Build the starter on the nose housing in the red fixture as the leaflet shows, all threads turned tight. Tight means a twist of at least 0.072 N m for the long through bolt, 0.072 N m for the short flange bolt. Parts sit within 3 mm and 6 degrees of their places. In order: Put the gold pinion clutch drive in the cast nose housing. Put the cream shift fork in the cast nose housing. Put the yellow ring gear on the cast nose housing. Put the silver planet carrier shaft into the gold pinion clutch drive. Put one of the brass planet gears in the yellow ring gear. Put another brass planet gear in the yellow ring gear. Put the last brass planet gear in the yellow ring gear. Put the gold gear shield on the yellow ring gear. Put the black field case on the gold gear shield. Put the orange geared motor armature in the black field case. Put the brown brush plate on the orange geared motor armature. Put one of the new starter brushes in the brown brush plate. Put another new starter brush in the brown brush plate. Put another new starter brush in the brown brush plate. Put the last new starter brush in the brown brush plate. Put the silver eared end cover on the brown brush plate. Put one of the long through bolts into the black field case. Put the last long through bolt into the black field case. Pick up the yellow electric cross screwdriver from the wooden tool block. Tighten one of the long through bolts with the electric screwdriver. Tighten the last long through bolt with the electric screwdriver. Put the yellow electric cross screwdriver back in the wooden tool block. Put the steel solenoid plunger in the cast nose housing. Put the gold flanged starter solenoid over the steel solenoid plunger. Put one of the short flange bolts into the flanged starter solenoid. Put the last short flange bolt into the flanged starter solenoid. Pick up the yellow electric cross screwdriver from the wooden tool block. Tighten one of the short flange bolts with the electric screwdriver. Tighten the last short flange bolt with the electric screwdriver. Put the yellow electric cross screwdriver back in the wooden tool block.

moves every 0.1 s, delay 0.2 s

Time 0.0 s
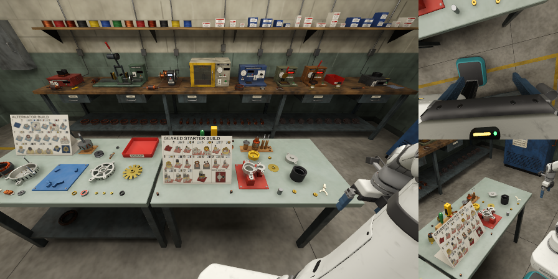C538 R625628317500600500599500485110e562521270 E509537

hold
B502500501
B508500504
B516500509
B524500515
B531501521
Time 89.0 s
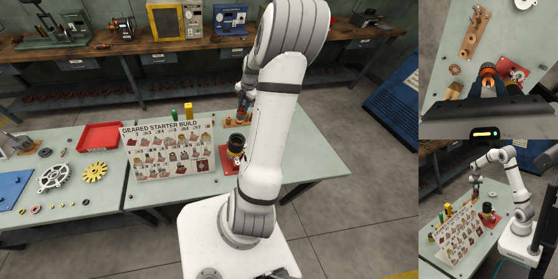C553 R541633396500600501567500425027e533524319 E485553

R486472443500502500500
R487477445500502500500
R489486451500502500500
R491495460
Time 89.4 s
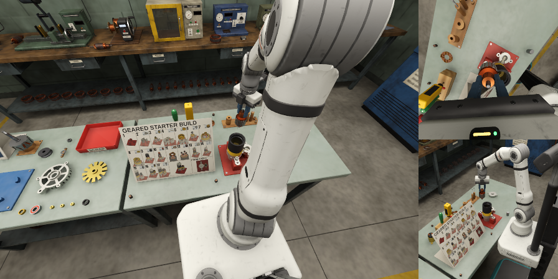C553 R535622371500600500564500423027e529515295 E485553

R494504474499501500500
R497509487
R499507496
hold
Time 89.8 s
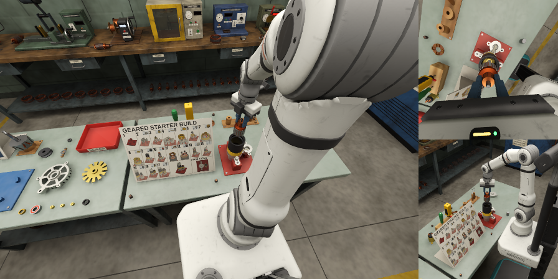C553 R533624362500600500563500422027e528513286 E485553

hold
hold
hold
R500505500
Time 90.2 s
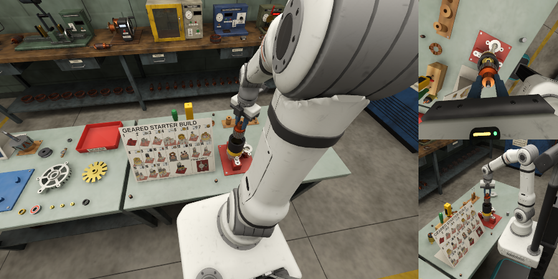C553 R533625362500600500563499422027e528513286 E485553

R501514500
R501521500
R501521500
R500516499
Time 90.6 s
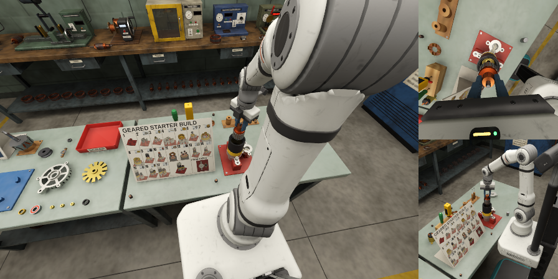C553 R533631362500600500563500423027e528514290 E485553

R500510499
R500507499
R500507499
R500507499
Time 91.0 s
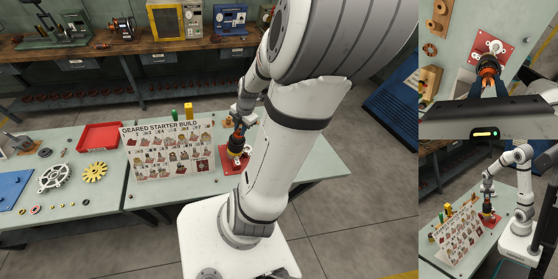C553 R533637362500600500563500423027e529515295 E485553

R500507500
R500509500
R500510499
R500510499
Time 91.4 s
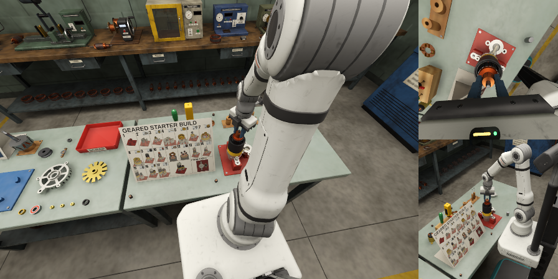C553 R533641362500600500563500423027e529516298 E485553

R500508499
R500507500
R500506500
R500506500
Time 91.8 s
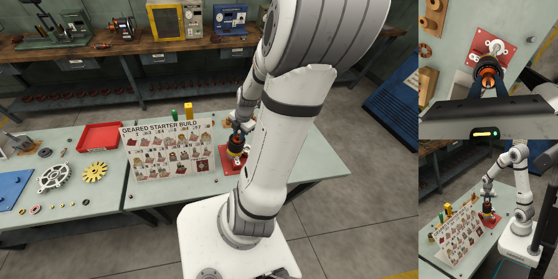C553 R533646362500600500563499423027e529517302 E485553

R500506499
hold
hold
R500498500
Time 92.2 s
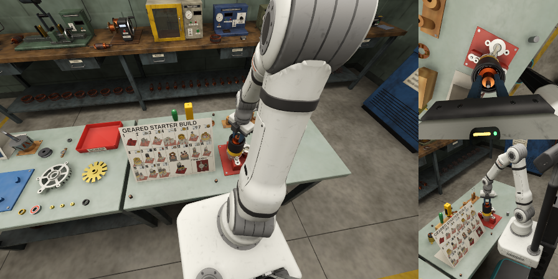C553 R533649362500600500563500423027e529518305 E485553

hold
hold
R500500500500500500510
R500500500500500500506
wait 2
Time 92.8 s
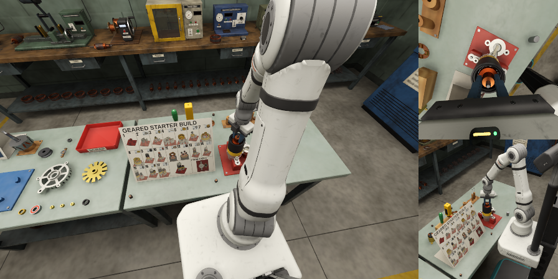C553 R533649362500600500563499423036e529518305 E485553

hold
hold
R500495500
R500487500
R500479500
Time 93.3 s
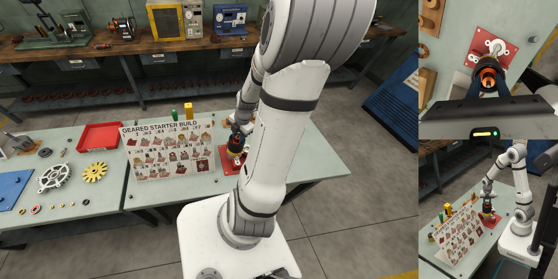C553 R533648362500600499563499423033e529518304 E485553

R500473499
R497469506500501500500
R491467517500503500500
R484477533500506500500
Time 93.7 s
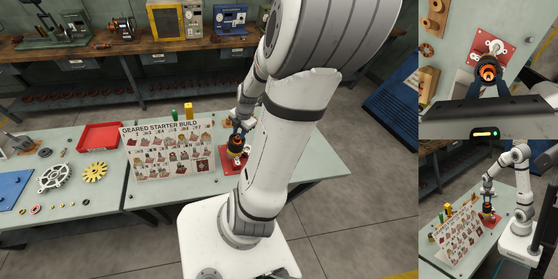C553 R533639363500600500563500422033e529515297 E485553

R477496547500508500500
R474515555500509500500
R473525557500509501500
R474529555501509501500
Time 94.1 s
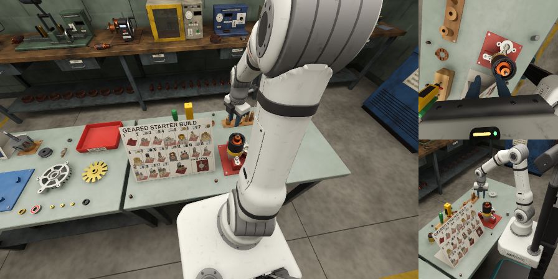C553 R525635379501600500555499416033e526518307 E485553

R474532553501509500500
R475535552501509500500
R475537551501508500500
R476538550501508501500
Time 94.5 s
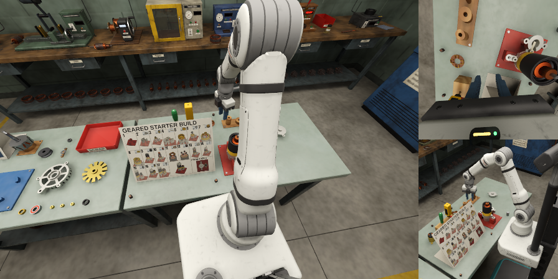C553 R513649403501600499542499409033e522530329 E485553

R476540549501508501500
R478542547501508501500
R479543544501507500500
R483543535501506500500
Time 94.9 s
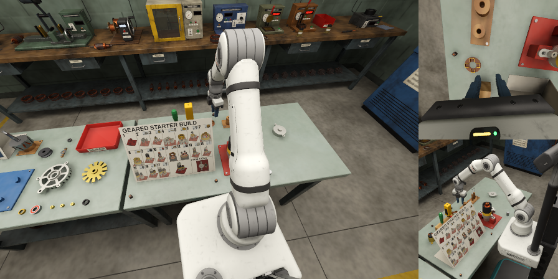C553 R505663420500600499534499406033e516547348 E485553

R489542522501504500500
R495536510
R499526503
R500516501
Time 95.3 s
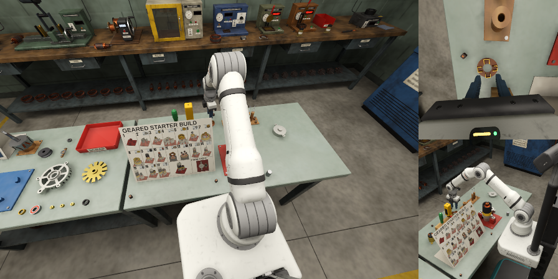C553 R500679430500600500528499404033e513563359 E485553

hold
hold
hold
hold
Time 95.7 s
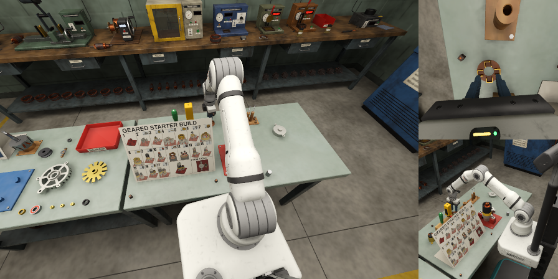C553 R499683431500600500528500404033e513565361 E485553

R500505499500500500540
R501510499500500500540
R501513499500500500540
R501513500500500500539
R500512499
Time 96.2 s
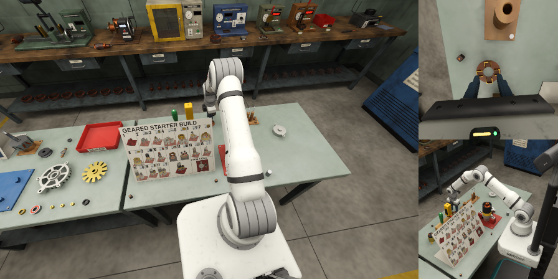C553 R500686430500600500528500404048e513567361 E485553

R500513499
R500513500
R500512500
hold
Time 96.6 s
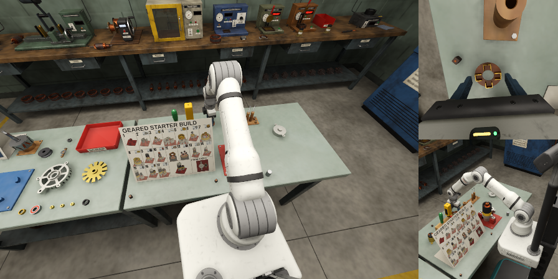C553 R500692430500600500528500404082e512571363 E485553

R500502500
hold
hold
hold
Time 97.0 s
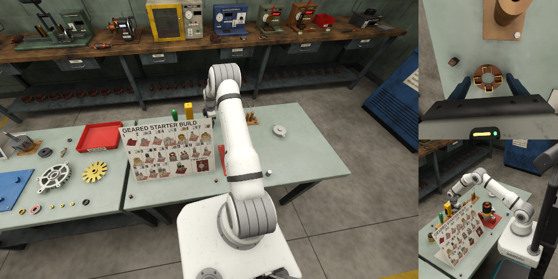C553 R500694430500600500528500404082e512572364 E485553

R500500499500500501460
R500500499500500501460
R500499500500500500460
R500499500500500500460
R500500500500500500460
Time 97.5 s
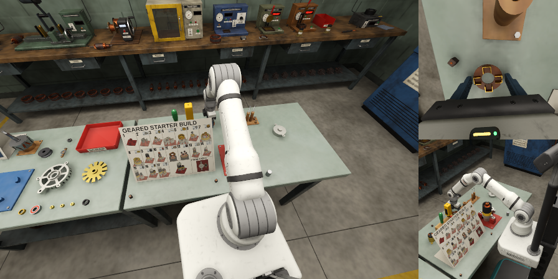C553 R500694430499600500528500404066e512572364 E485553

R501500500500500500490
R501495499500500500490
R501487498500500500490
R503475493
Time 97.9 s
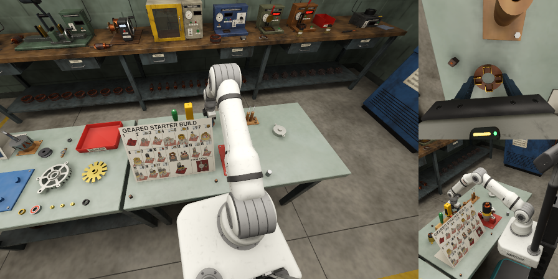C553 R500694430500600500528500404063e513571363 E485553

R507466484500501500500
R512459474500502500500
R517455466
R520453461499502500500
